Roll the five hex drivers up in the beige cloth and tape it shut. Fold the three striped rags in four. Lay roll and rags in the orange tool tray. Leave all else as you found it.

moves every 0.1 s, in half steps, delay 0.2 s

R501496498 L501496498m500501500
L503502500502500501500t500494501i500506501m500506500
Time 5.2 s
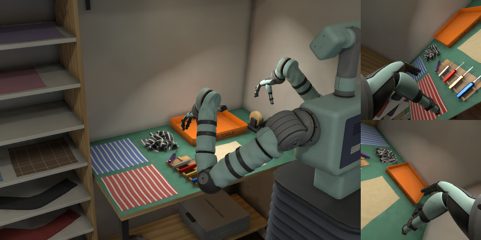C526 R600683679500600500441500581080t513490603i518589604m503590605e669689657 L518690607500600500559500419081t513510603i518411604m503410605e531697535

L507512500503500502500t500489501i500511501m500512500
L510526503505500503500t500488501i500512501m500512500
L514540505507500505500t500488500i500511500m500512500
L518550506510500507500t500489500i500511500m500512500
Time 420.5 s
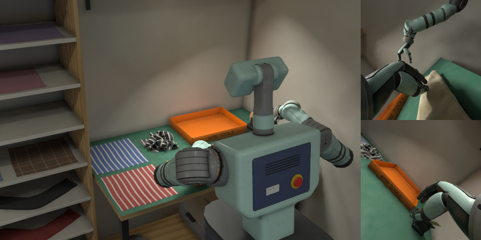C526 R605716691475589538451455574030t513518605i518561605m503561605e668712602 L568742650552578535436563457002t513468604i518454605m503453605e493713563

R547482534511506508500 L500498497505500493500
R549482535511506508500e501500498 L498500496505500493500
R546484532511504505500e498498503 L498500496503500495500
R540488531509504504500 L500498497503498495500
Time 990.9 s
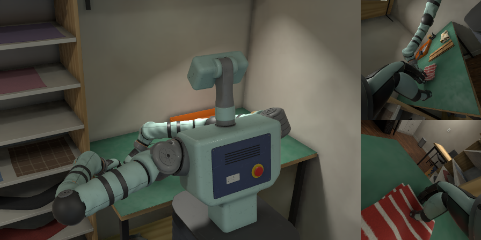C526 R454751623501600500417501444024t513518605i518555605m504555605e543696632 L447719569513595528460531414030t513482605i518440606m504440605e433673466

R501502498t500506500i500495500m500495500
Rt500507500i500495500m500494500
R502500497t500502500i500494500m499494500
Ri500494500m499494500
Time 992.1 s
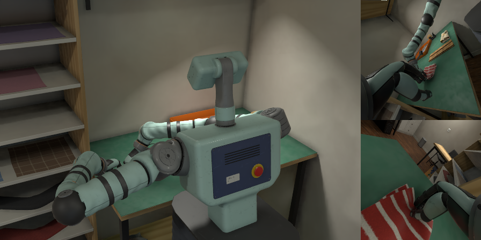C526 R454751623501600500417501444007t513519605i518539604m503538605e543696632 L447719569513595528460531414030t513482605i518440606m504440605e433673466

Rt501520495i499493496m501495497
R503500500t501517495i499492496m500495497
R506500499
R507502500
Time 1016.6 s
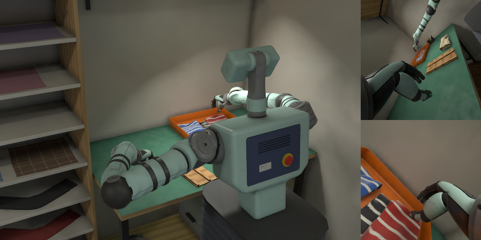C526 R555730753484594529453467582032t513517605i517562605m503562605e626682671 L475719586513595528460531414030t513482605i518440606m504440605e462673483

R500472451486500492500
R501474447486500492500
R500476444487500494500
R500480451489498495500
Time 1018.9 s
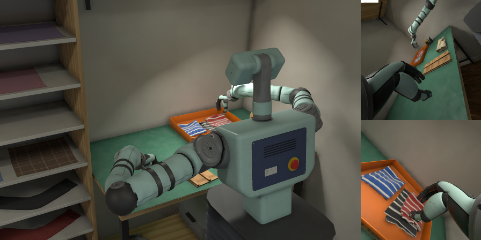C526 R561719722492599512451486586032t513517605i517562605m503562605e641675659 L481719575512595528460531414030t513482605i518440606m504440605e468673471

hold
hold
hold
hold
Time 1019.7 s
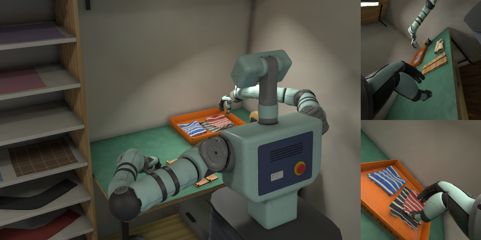C526 R562720721493599512451486586032t513517605i517562605m503562605e641675659 L482719574513595528460531414030t513482605i518440606m504440605e468673471

R503496485500500500500t500498500i500503500m500502500
R506496467498500499500t500492500i500508500m500508500
R506500450495500497500t500487500i500513500m500513500
R506502436493500495500t500483500i500516500m500516500
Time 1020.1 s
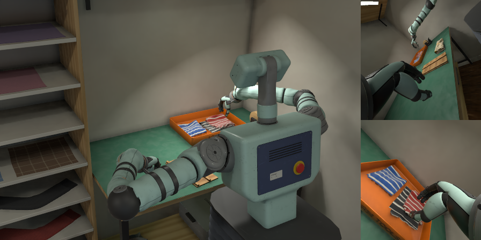C526 R561721720493599512450486586035t513516605i517563605m503563605e642675659 L482719575513595528460531414030t513482605i518440606m504440605e468673471

R506502426492500497500t500482500i500517500m500517500
R505502423492500497500t500485499m500515500
R505502420491500496500t500491498i500508498
R508502420492500494500
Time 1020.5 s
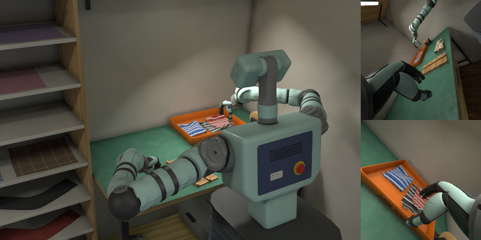C526 R563722706495600508450491586075t513496605i518584606m503583606e647674657 L482719574513595528460531414030t513482605i518440606m504440605e468673471

R507504421493500495500
R507506424492500497500
R508510427492498497500
R508514430
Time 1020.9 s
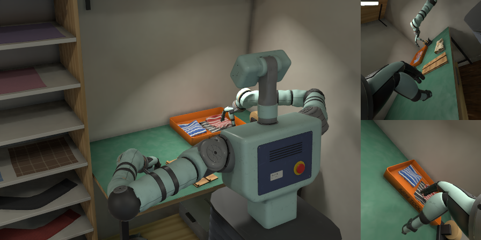C526 R564723688498600503450497587080t513490603i517586605m503589606e651673656 L482719574513595528460531414030t513482605i518440606m504440605e468673471

R509516433
R509518435498500499500
R510520438e500506500
R510520438498498499500
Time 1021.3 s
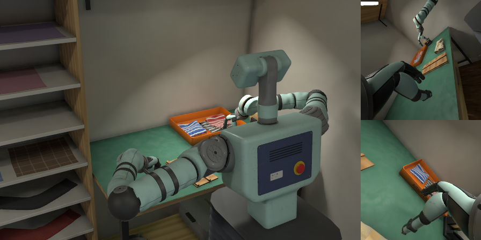C526 R565726673499600501450499586080t513489603i517586605m503589606e652675655 L482719574513595528460531414030t513482605i518440606m504440605e468673471

R510520438
R510520438
R509520445
R508520454
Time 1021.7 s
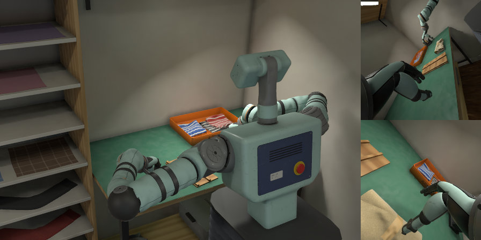C526 R567732659500600501449500586080t513489603i517586605m503589606e652678655 L482719574513595528460531414030t513482605i518440606m504440605e468673471

R508522464
R509520477
R508514486
R505510493
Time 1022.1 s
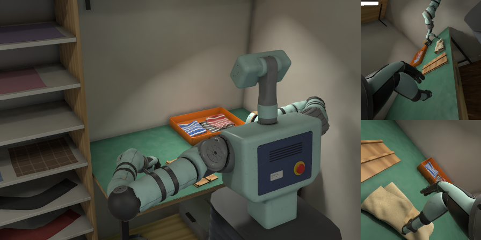C526 R569737650500600500449500586080t513489603i517586605m503589606e651683655 L482719574513595528460531414030t513482605i518440606m504440605e468673471

R502504497
hold
hold
hold
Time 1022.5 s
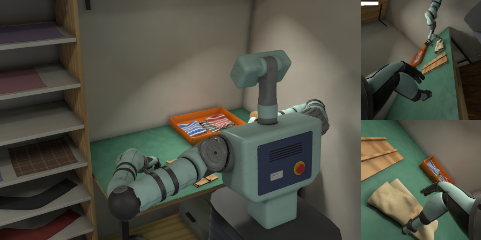C526 R569739649500600500449500586080t513489603i517586605m503589606e651684654 L482719574513595528460531414030t513482605i518440606m504440605e468673471

hold
R501504498
R500514497
R498520496
R498524496
R500524497
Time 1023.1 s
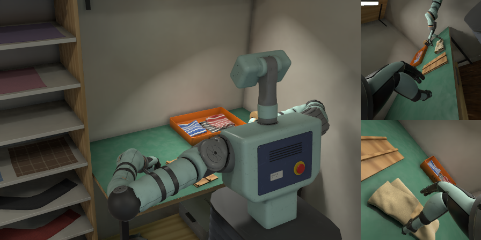C526 R569741649500600500449500586080t513489603i517586605m503589606e651686654 L482719574513595528460531414030t513482605i518440606m504440605e468673471

R501522496500502500500
R502520497
R501518498
R501516498
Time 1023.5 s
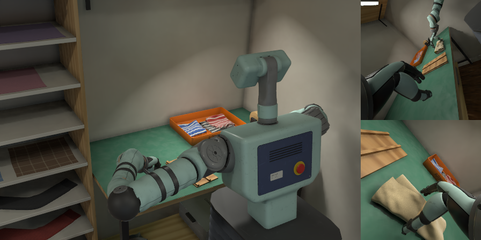C526 R568746648500600500449500586080t513489603i517586605m503589606e650689653 L482719574513595528460531414030t513482605i518440606m504440605e468673471

R501512498
R503508500
R502504501
hold
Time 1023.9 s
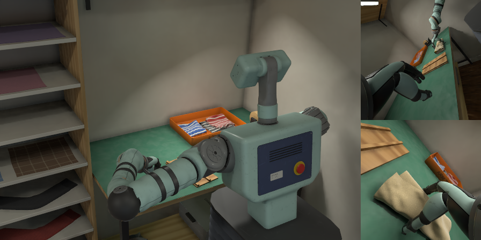C526 R568751648500600500450500586080t513489603i517587605m503589606e650692652 L482719574513595528460531414030t513482605i518440606m504440605e468673471

hold
hold
Rt500509502i500497501m500496500
Rt500515502i500491501m500491500
Rt500514501i500489500m500489500
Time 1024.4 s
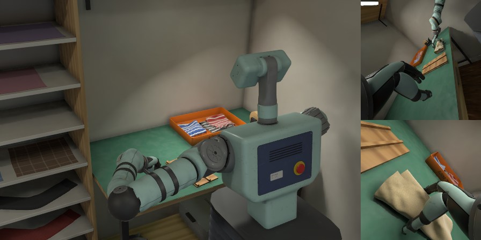C526 R568751648500600500450500586080t513491603i517586605m503588606e650693652 L482719574513595528460531414030t513482605i518440606m504440605e468673471

Rt500504500i500491500m500489500
Rt500503500i500498500m500496500
Rt500503500i500496500m500495500
Rt500507500i500498500m500499500
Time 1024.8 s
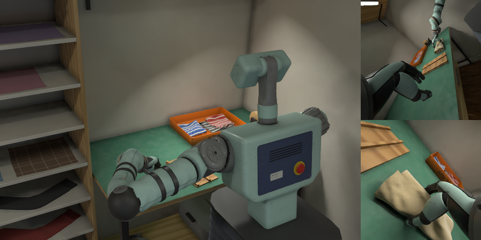C526 R568751648500600500450500586063t513501605i517577606m503577606e650693652 L482719574513595528460531414030t513482605i518440606m504440605e468673471

Rt500514500i500493500m500496500
Rt501521498i500488499m500494499
Rt501520498m500493499
Ri500489499m500493499
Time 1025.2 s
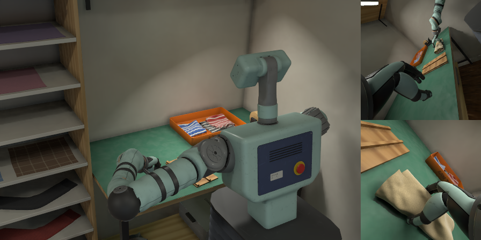C526 R568751648500600500450500586050t513510605i517572606m503574605e650693652 L482719574513595528460531414030t513482605i518440606m504440605e468673471

Rt500511499i500492500m500494500
Rt500507499i500494500
Rt500505500i500495500m500496500
Rt500504500i500497500m500497500
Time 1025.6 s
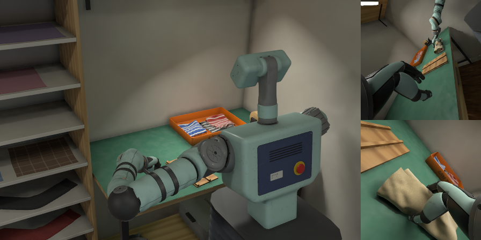C526 R568751648500600500450500586048t513511605i518571605m503572605e650693652 L482719574513595528460531414030t513482605i518440606m504440605e468673471

Rt500503500
Rt500503500i500498500m500498500
Rt500502500
Ri500499500
Rt500502500m500499500
Rt500501500
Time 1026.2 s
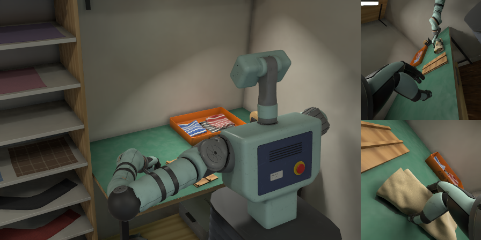C526 R568751648500600500450500586049t513509605i518571605m503572606e650693652 L482719574513595528460531414030t513482605i518440606m504440605e468673471

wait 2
Rt500504500i500497500m500498500
Rt500510499i500493500m500496499
Rt501517497i500489499m500493499
Rt501521497i500487499m501492499
hold
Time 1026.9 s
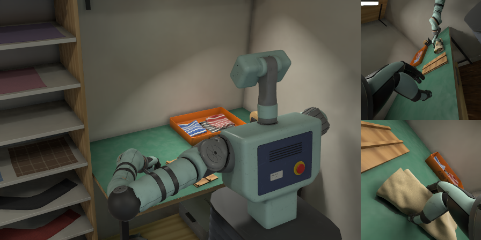C526 R568751648500600500450500586048t513510605i518570605m503571605e650693652 L482719574513595528460531414030t513482605i518440606m504440605e468673471

hold
Rt501521496i499487498
hold
hold
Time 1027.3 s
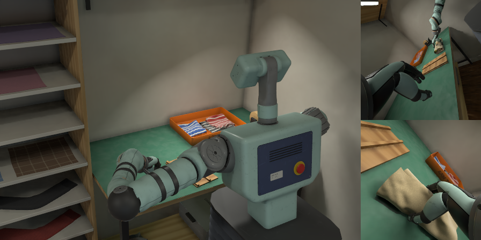C526 R568751648500600500450500586047t513510605i518569605m504571605e650693652 L482719574513595528460531414030t513482605i518440606m504440605e468673471

Ri500486498m500492498
hold
hold
hold
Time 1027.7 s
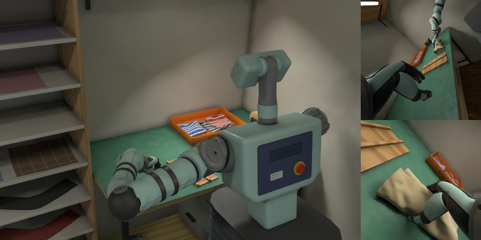C526 R568751648500600500450500586047t513510605i518569605m504570605e650693652 L482719574513595528460531414030t513482605i518440606m504440605e468673471

hold
hold
hold
R501494498t502523496m500492499
Rt502524495i499485498
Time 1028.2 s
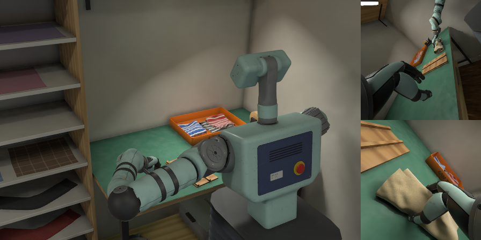C526 R568751648500600500450500586047t513510605i518569605m504570605e650693652 L482719574513595528460531414030t513482605i518440606m504440605e468673471

R501492498t502525495
R503490500m500491499
R503488500i500484498
R501488498
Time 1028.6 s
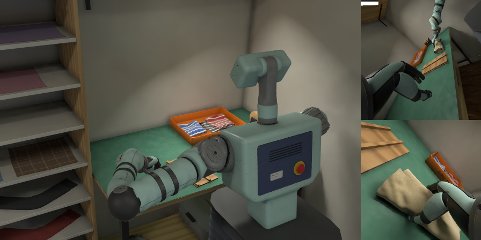C526 R568751648500600500450500586046t513511605i517569605m504570605e650692652 L482719574513595528460531414030t513482605i518440606m504440605e468673471

R500486500
R500484500m500491498
R500484500
R500484500t501521494i499486497m500491498
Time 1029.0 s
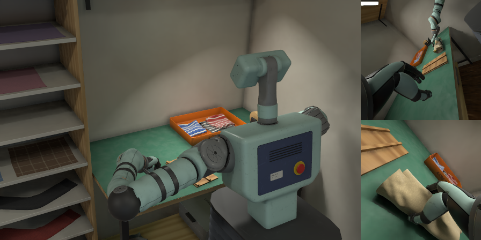C526 R568749649500600500450500586045t513511605i518568605m504569605e650691652 L482719574513595528460531414030t513482605i518440606m504440605e468673471

R503486500t501512497i500490498m500493500e499486504
R503490500i500491498m500494500
Ri500491498m500495500
Rt500506499i500493499
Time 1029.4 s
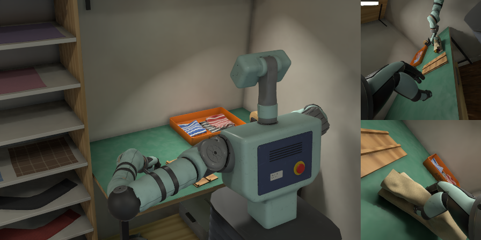C526 R568746649500600500450500586012t514532602i518555604m504557604e650689653 L482719574513595528460531414030t513482605i518440606m504440605e468673471

Rt500502500i500496500m500498500
R501494498t499496502i500500501m500500501
Rt499494502i500502501
Rt499496501
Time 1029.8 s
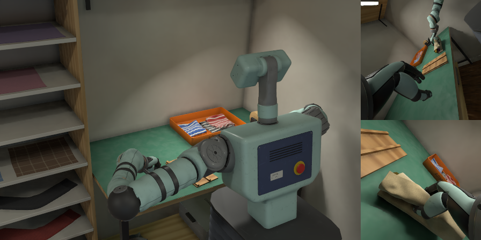C526 R568746649500600500450500586013t513529603i518554605m504556605e650689653 L482719574513595528460531414030t513482605i518440606m504440605e468673471

Ri500499500m500499500
Ri500499500
hold
hold
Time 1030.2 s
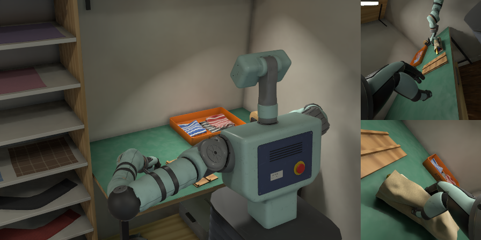C526 R568746649500600500450500586019t513525604i518556606m504556605e650689653 L482719574513595528460531414030t513482605i518440606m504440605e468673471

L509498509500500497500t500505500i500496500m500495500
L516502519498500496500t500508500i500492500m500492500
L527504531497498493500i500493500
L536506543498498489500
L540508551498498489500m500499500
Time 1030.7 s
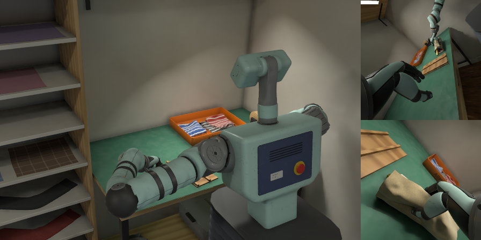C526 R568746649500600500450500586018t513524604i518555606m504556605e650689653 L484720578515595527461531413040t513487605i518434606m503434605e464670477

R501498498 L540508551496496488500e454470582
Re500502500 L540508551496496488500e465522566
R501498498 L542508552499498487500
R501498498 L543506553499498487500
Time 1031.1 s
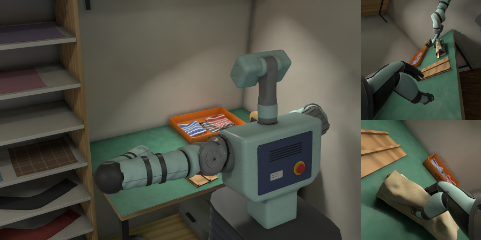C526 R568746649500600500450500586018t512524604i518555606m504556605e650689653 L492723589523594524466531411045t513490605i518432606m503432605e454666493

L543508553498498486500
L545508554498498486500
L545510554499498487500
L543510553498498489500
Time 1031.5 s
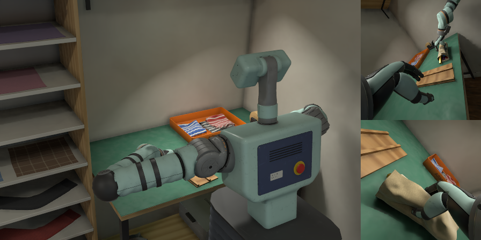C526 R568746649500600500450500586019t512524604i518555606m504556605e650689653 L502725600532592523471533410045t513490605i518432606m503432605e452687505

R501498498 L540508551496498488500
L540508548499496487500
R501498498 L538510544500496486500
R501498498 L537512541499496487500
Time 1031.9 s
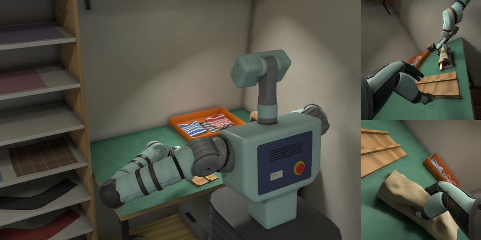C526 R568746649500600500450500586019t512524604i518555606m504556605e650689653 L511728612541589521475533409045t513490605i518432606m503432605e455701518

L537512541499496487500
R501498498 L534512541499496487500
R501498498 L534512541499496487500
R501498498 L534512539500496486500
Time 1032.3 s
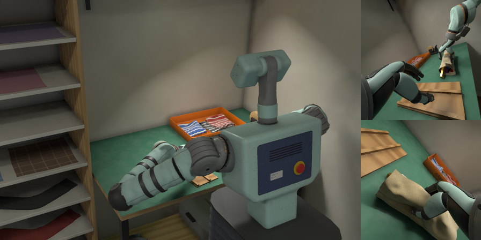C526 R568747649500600500450500586019t512524604i518555606m504556605e650689653 L519731622549584522481535408045t513490605i518432606m503432605e460711528

R501498498 L534512539502496487500
L536512540501496488500
R501498498 L534512539499496487500
L534512539500496486500
